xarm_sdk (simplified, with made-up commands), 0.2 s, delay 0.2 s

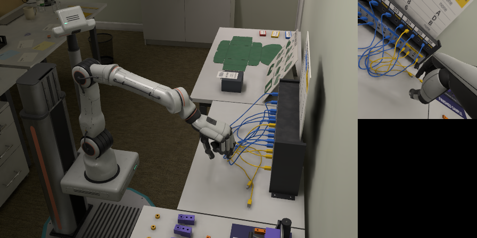R 640 -97 137, 13 -4 -99, 99 3 13, 27, tips 21 33 176, 22 100 178, 9 62 105, -14 57 94, -31 56 85. Base. Camera 818 -1356 1144, -22 81 -55, 97 24 -3
arm.set_servo_cartesian([640.1, -96.5, 136.7, 172.5, 2.7, 91.1])
arm.set_gripper_position(168)
arm.move_thumb(21.1, 32.6, 176.5)
arm.move_index(21.5, 99.9, 178.2)
arm.move_middle(9.2, 61.9, 105.2)
arm.move_ring(-13.9, 57.1, 93.8)
arm.move_little(-30.6, 55.8, 84.8)
base.move(0.0, 0.0, 0.0)

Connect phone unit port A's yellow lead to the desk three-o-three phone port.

arm.set_servo_cartesian([717.2, -113.9, 82.4, 176.7, -2.0, 80.8])
arm.move_thumb(21.3, 33.3, 176.5)
arm.move_index(21.2, 99.7, 178.1)
arm.move_middle(9.1, 61.7, 104.3)
arm.move_ring(-14.0, 57.2, 93.2)
arm.move_little(-30.1, 55.8, 84.4)
